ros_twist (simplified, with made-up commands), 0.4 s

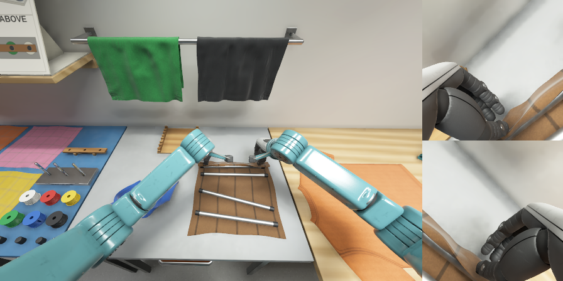R 574 -184 791, 2 0 -100, 100 -1 2, 9, tips 15 35 124, 21 59 125, 4 59 125. L 575 19 791, 2 0 -100, -100 1 -2, 10, tips 15 -35 124, 21 -60 126, 4 -60 125. Base. Head 0 45. Camera 180 0 1290, 71 0 -71, 0 -100 0

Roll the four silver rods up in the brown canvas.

right_twist: {linear: {x: 0.005, y: 0.001, z: 0.044}, angular: {x: 0.00, y: 0.00, z: 0.00}}
right_gripper: {position: 0.011}
right_thumb: {thumb_x: 0.000, thumb_y: 0.000, thumb_z: 0.000}
right_index: {index_x: 0.000, index_y: 0.000, index_z: 0.000}
right_middle: {middle_x: 0.000, middle_y: 0.000, middle_z: 0.000}
left_twist: {linear: {x: 0.006, y: 0.000, z: 0.042}, angular: {x: 0.00, y: 0.00, z: 0.00}}
left_gripper: {position: 0.011}
left_thumb: {thumb_x: -0.001, thumb_y: 0.001, thumb_z: 0.000}
left_index: {index_x: 0.000, index_y: 0.000, index_z: 0.000}
left_middle: {middle_x: 0.000, middle_y: 0.000, middle_z: 0.000}
cmd_vel: {linear: {x: 0.000, y: 0.000}, angular: {z: 0.000}}
head: {pan: 0.00, tilt: 0.00}
